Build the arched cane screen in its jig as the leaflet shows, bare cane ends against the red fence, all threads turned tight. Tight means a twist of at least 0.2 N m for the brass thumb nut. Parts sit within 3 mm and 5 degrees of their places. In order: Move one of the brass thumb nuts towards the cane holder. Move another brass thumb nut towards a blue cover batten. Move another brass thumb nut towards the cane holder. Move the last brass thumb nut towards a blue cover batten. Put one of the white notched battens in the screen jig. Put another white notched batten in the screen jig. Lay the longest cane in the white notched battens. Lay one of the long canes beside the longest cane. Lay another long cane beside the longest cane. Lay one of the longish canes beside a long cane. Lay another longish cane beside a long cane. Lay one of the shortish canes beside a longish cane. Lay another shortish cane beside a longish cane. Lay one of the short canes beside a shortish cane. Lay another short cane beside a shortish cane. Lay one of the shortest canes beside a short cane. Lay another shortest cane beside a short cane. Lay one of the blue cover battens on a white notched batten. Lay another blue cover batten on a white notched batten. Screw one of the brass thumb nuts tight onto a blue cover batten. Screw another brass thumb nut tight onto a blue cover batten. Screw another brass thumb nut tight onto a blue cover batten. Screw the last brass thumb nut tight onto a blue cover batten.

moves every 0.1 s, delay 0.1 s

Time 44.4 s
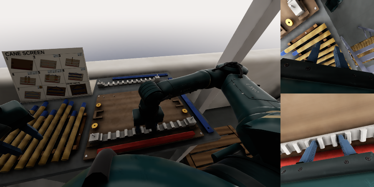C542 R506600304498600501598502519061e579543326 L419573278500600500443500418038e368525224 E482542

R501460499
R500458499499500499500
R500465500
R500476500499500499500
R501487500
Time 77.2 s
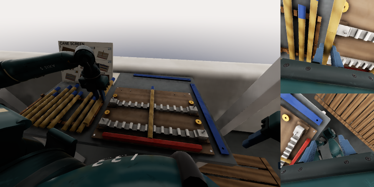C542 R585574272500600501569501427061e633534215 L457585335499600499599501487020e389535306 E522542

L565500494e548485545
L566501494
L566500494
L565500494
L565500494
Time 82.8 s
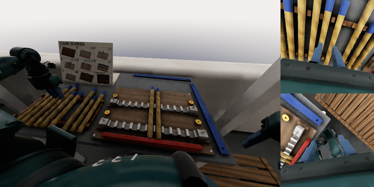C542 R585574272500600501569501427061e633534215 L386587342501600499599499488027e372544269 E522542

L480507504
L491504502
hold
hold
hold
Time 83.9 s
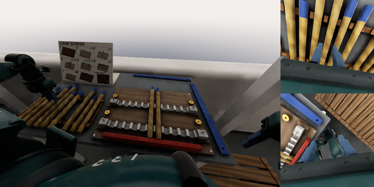C542 R585575272500600501569501427061e633535215 L379596344500600500599500487027e372544269 E522542

L500521500
L500517500
L500513500
L500507500
hold
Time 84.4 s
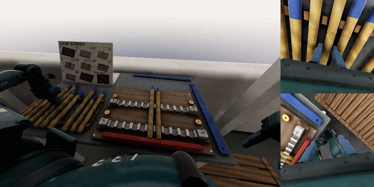C542 R585575272500600501569501427061e633535215 L379604344500600500599500487027e372543269 E522542

hold
L500500500500500500473
hold
hold
hold
hold
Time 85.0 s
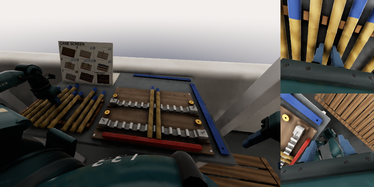C542 R585575272500600501569501427061e633535215 L379604344500600500599500487020e372543269 E522542

hold
L500494500
L500486500
L501473500e500503499
L506463500e500502501
L522460499e501501505
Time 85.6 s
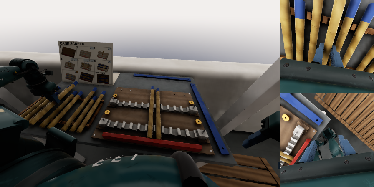C542 R585574272500600501569501427061e633534215 L380594344500600501599500487020e372543269 E522542

L540466497
L554480495
L561494493
L564500493
L565501494
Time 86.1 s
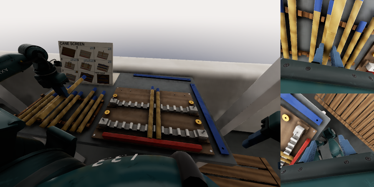C542 R585575272500600501569501427061e633535215 L407585341499600501599501487020e373542275 E522542

L565501494
L565500494
L565500494
L565500494
L564500493e526489544
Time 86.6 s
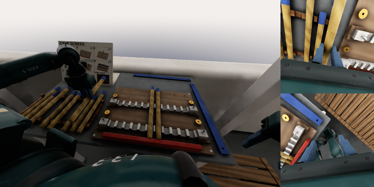C542 R585575272500600501569501427061e633534215 L441585338499600500599501487020e381538294 E522542

L564500493e532487546
L564500494e537487546
L564500494e544488545
L564500494e549489542
L564500494e553491538
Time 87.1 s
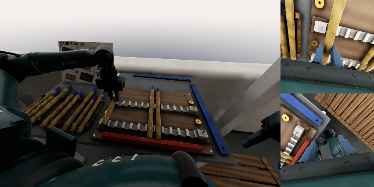C542 R585574272500600501569501427061e633534215 L475584335499600500599501487020e402531318 E522542

L564501494e556492533
L562503494
L552511495
L540518496500499499500
L522519498
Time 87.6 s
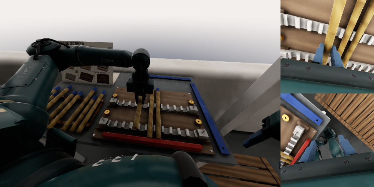C542 R585574272500600501569501427061e632534215 L504588331499600500599501487020e429530332 E522542

L509516500500500499500
L501509501
hold
hold
hold
L500504499
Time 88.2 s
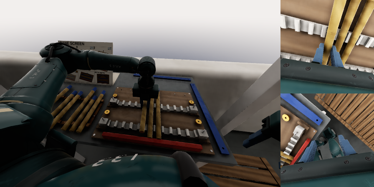C542 R585574272500600501569501427061e633534215 L507593331500600500599500487020e431532332 E522542

L500510498
L499514498
L499514499
L500511499
L500508498
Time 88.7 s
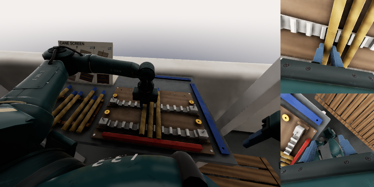C542 R585574272500600501569501427061e633534215 L506599331500600500599500487020e432535333 E522542

L500504497
L499502496
hold
L500500498500500501510
L500500499500500501507
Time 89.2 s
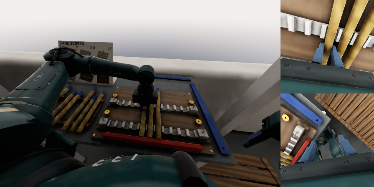C542 R585574272500600501569501427061e633534215 L506600329500600500599500487021e432535333 E522542

hold
hold
hold
hold
L500494500
L499487500
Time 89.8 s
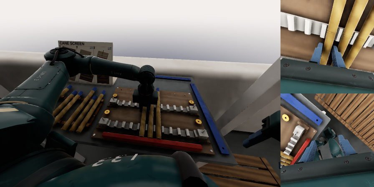C542 R585574272500600501569501427061e633534215 L506599329499600500599501488027e432535333 E522542

L497475500
L490468501
L471472503e470486490
L452483505e451491482
L441493506
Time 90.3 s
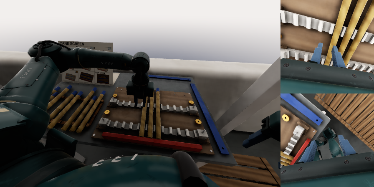C542 R585574272500600501569501427061e633534215 L495587331500600500599500488027e419529328 E522542

L439499507
L438500507
L438500507500500500500
L438500507
L438501506
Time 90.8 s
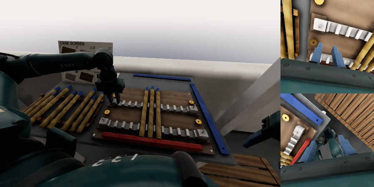C542 R585574272500600501569501427061e633534215 L462586334501600500599500488027e391534308 E522542

L438501506
L438500507
L439500507
L441501507
L447502506
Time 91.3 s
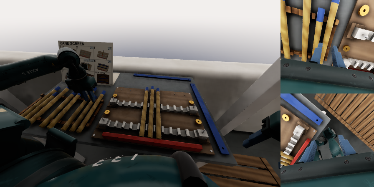C542 R585574272500600501569501427061e633534215 L429587338501600500599500488027e376540285 E522542

L456504505
L472506503500501500500
L485506502e498505491
L493504501
hold
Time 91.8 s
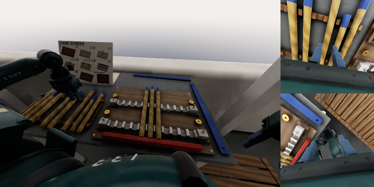C542 R585574272500600501569501427061e633534215 L415589339501600500599499487027e374541277 E522542

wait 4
L501500500
hold
hold
hold
L500505500
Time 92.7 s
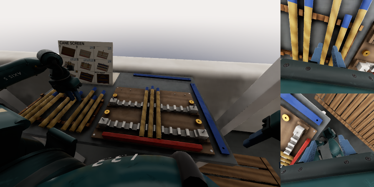C542 R585574272500600501569501427061e633534215 L416589339500600500599500487027e374541277 E522542

L501510500
L501517500
L501522500
L500524500500499501500
L500522500
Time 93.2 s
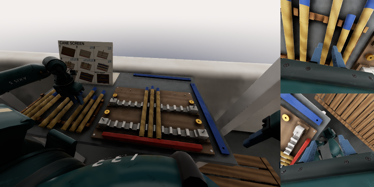C542 R585574272500600501569501427061e633534215 L416598339500600500599500487027e374541277 E522542

L500517501500500500500
L500512500
L500506500
hold
hold
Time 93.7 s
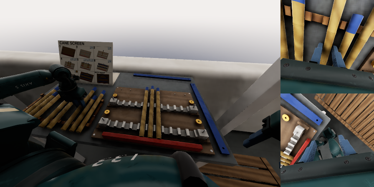C542 R585574272500600501569501427061e633534215 L416603339500600500599500487027e374541278 E522542

L500500500500500500473
hold
hold
hold
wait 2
L500494500
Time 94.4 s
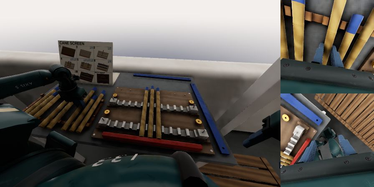C542 R585574272500600501569501427061e633534215 L416603339500600500599500487020e374541278 E522542

L500485500
L501472500
L506462499
L524461498
L543468496
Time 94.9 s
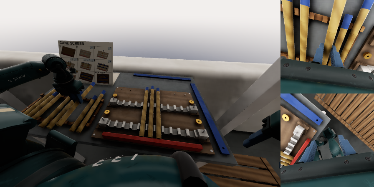C542 R585574272500600501569501427061e633534216 L420589339500600500599500487020e375540279 E522542

L557482495
L563494494e518491542
L565500493e524488545
L565501493e530486547
L565500494e537485548
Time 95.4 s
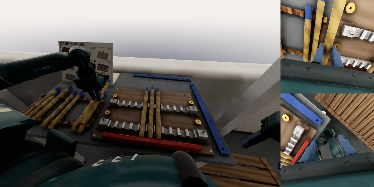C542 R585575272500600501569500427061e633535215 L452586336499600500599501487020e386536302 E522542

L566500494
L566500494
L566500493
L565500494
L565500494e561492530
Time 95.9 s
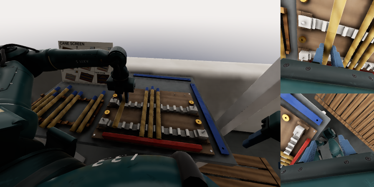C542 R585574272500600501569501427061e633534215 L487585332499600500599501487020e413530325 E522542

L565500494e562492524
L566500494501500499500e564493518
L566501494
L563503495
L554510496
